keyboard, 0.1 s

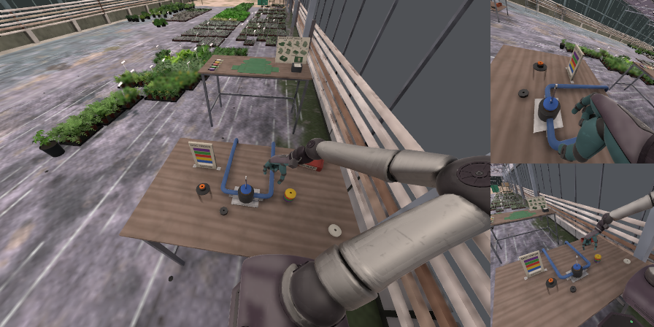R 122 593 443, -18 96 -20, -74 0 68, 42, tips 15 8 124, 15 86 125, 7 43 74, -10 40 66, -22 40 59. Base. Camera 778, 0 75 66, 100 0 0

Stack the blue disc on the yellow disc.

> a22 r6 w1 q2 x1
